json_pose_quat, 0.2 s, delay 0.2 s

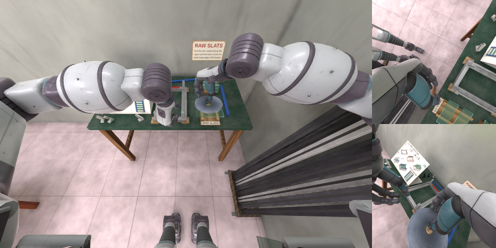R 550 -82 337, 0 0 -100, 88 47 0, 31, tips 21 32 153, 33 81 154, 9 86 155. L 513 52 276, 69 -37 -63, 56 -29 78, 25, tips 21 -35 153, 34 -81 154, 9 -81 154. Base. Head 0 54. Camera 117 -1 726, 58 0 -81, 0 -100 0
{"right": {"position": [0.550, -0.082, 0.337], "rotation": [0.000, -0.513, -0.858, -0.002], "gripper": 0.031, "thumb": [0.021, 0.032, 0.153], "index": [0.033, 0.081, 0.154], "middle": [0.009, 0.086, 0.155]}, "left": {"position": [0.513, 0.052, 0.276], "rotation": [0.373, 0.772, 0.466, 0.219], "gripper": 0.025, "thumb": [0.021, -0.035, 0.153], "index": [0.034, -0.081, 0.154], "middle": [0.009, -0.081, 0.154]}, "base": [0.000, 0.000, 0.000], "head": [0.002, 0.951]}

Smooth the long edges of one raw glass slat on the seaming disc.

{"right": {"position": [0.554, -0.079, 0.331], "rotation": [0.014, -0.509, -0.861, -0.006], "gripper": 0.016, "thumb": [0.024, 0.056, 0.146], "index": [0.032, 0.073, 0.152], "middle": [0.008, 0.073, 0.150]}, "left": {"position": [0.514, 0.052, 0.275], "rotation": [0.373, 0.772, 0.466, 0.218], "gripper": 0.026, "thumb": [0.022, -0.035, 0.153]}}
